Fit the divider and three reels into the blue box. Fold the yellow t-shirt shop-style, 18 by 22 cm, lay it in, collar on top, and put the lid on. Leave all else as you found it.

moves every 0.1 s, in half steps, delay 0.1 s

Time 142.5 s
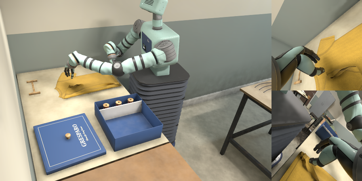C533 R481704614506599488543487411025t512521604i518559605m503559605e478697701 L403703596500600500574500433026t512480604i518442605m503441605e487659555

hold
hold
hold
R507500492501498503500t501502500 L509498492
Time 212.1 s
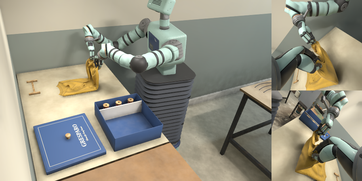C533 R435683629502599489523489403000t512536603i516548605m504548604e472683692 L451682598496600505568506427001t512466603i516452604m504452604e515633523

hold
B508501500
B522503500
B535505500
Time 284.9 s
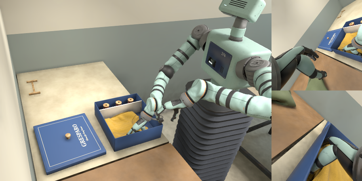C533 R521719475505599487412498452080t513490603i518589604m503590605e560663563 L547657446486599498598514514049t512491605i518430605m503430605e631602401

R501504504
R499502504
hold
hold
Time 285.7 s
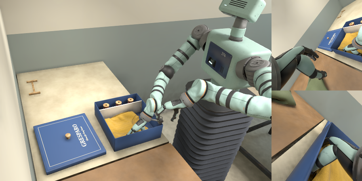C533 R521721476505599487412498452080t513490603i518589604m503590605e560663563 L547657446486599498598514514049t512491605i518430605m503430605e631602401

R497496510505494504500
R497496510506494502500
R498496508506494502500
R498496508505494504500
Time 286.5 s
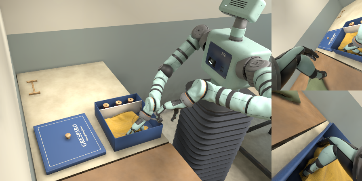C533 R519721479501600495417498444080t513490603i518589604m503590605e558662565 L547657446486599498598514514049t512491605i518430605m503430605e631602401

R498496508506494502500
R498498508503492503500
R498496508503492503500
R500496508505494504500
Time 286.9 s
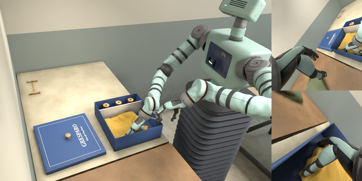C533 R518721480499600499421499439080t513490603i518589604m503590605e557661565 L547657446486599498598514514049t512491605i518430605m503430605e631602401

R499496510505494504500
R497496510505494504500
R498498508503494503500
R498498508503494503500
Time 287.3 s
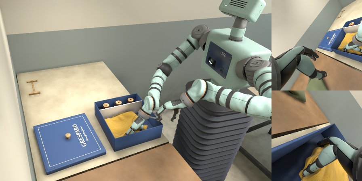C533 R518720482497600502423499436080t513490603i518589604m503590605e556660566 L547657446486599498598514514049t512491605i518430605m503430605e631602401

R497496510505494504500
R497496510505494504500
R500498508503494505500
R500498508503494505500
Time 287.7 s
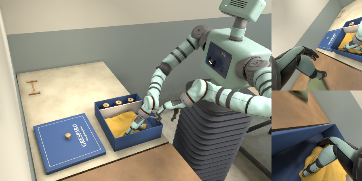C533 R517720483493600506427499432080t513490603i518589604m503590605e555660567 L547657446486599498598514514049t512491605i518430605m503430605e631602401

hold
hold
hold
hold
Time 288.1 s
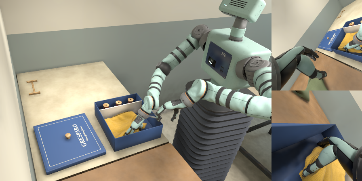C533 R517721484491599507428498430080t513490603i518589604m503590605e555660568 L547657446486599498598514514049t512491605i518430605m503430605e631602401

hold
hold
hold
hold
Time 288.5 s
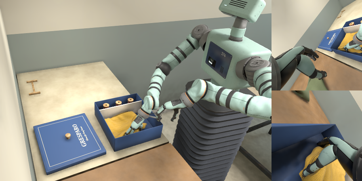C533 R517721484491599507428498430080t513490603i518589604m503590605e555660568 L547657446486599498598514514049t512491605i518430605m503430605e631602401

R501496503
R501494503
R501492503
R501490503
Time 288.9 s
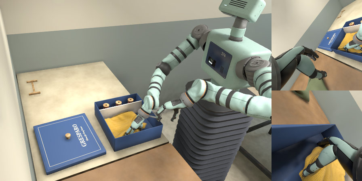C533 R517720484491599507428498430080t513490603i518589604m503590605e555660568 L547657446486599498598514514049t512491605i518430605m503430605e631602401

R501488503
R501488503
R501486503
R501486503
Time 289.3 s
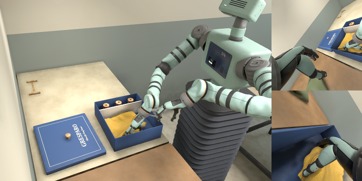C533 R517718484491599507428498430080t513490603i518589604m503590605e554660568 L547657446486599498598514514049t512491605i518430605m503430605e631602401

R501486503
R501484503
R502482501
R501480503e489490501
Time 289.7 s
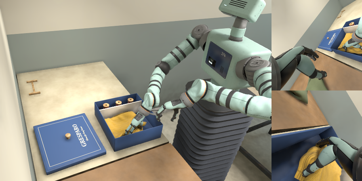C533 R517715484491599507428498430080t513490603i518589604m503590605e554659569 L547657446486599498598514514049t512491605i518430605m503430605e631602401

R501478503
R499478502
R501478503
R501478503496500499500
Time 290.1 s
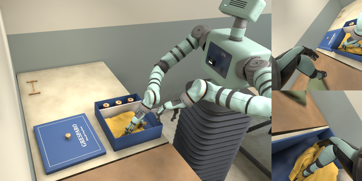C533 R516712484491599507428498430080t513490603i518589604m503590605e552658570 L547657446486599498598514514049t512491605i518430605m503430605e631602401

R499474502494500498500
R499470502494500498500
R499466504494500500500
R499460504494502500500
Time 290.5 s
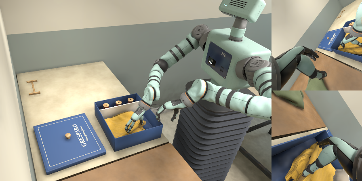C533 R516707484492600503428497430080t513490603i518589604m503590605e551657572 L547657446486599498598514514049t512491605i518430605m503430605e631602401

R497458503494502498500
R495458503494500498500
R493460502494500500500
R495460503494502500500
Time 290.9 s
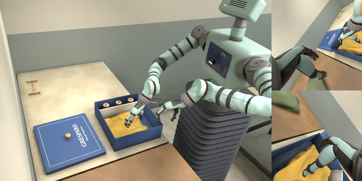C533 R515697484493600498428494431080t513490603i518589604m503590605e549656574 L547657446486599498598514514049t512491605i518430605m503430605e631602401

R494464505494502498500
R495472503496500499500
R497482501
R501492503
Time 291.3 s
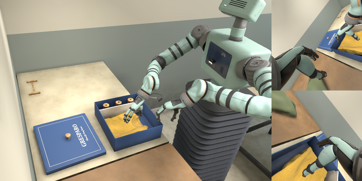C533 R514691484494600495427492432080t513490603i518589604m503590605e548654575 L547657446486599498598514514049t512491605i518430605m503430605e631602401

hold
hold
hold
hold
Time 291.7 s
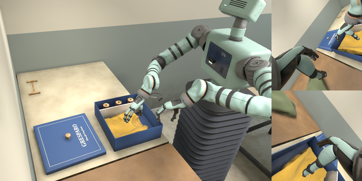C533 R514691484493600495427492432080t513490603i518589604m503590605e547654575 L547657446486599498598514514049t512491605i518430605m503430605e631602401

R497502495498502499500t500501500i500499500
R496506486499502497500t500502501i500498501m500498500
R493508481501502498500t500507502i500495502m500496500
R491514481501504498500t500502501i500497501m500497500
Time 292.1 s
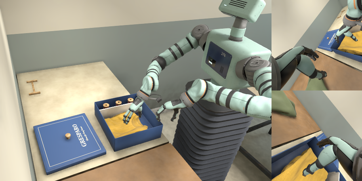C533 R513692481495600495426492433080t513491604i518588605m503589605e548654573 L547657446486599498598514514049t512491605i518430605m503430605e631602401

R492518479499504497500m500498500
R492520479499504496500t500501500i500499500m500497500
R491526481499506496500t500504501m500499500
R491530481499506497500t500510502i500495501m500497500
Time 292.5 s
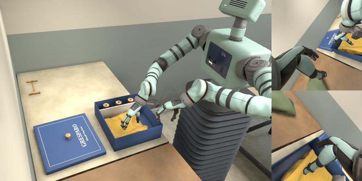C533 R511697476498600495424495435078t513494605i518584606m503585605e549653567 L547657446486599498598514514049t512491605i518430605m503430605e631602401

R493532483499504497500t500501500i500499500m500499500
R493532487499504497500t500505501i500496501m500497500
R495532490501504498500t500496499i500500499
R496532492501504498500t500498500i500501500m500499500
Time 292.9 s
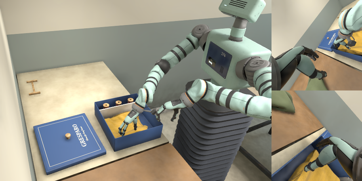C533 R509705472500600495422497438070t513500606i518581606m503583605e551652560 L547657446486599498598514514049t512491605i518430605m503430605e631602401

R497528495499504497500t500505500i500497500m500497500
R497524497t500501499i500498499
R498522499t500503500i500497500
R502522501t500496499i500502499
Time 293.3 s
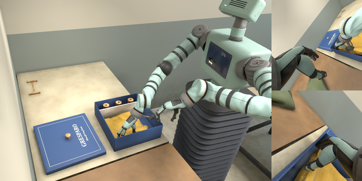C533 R508712470502600495420498440066t513501605i518579606m503580605e554651554 L547657446486599498598514514049t512491605i518430605m503430605e631602401

R503520503t500501500i500498500m500499500
R503518505t500508500i500493500m500496500
R501514503t500499500i500499500m500499500
R501512503t500497499i500503500m500501500
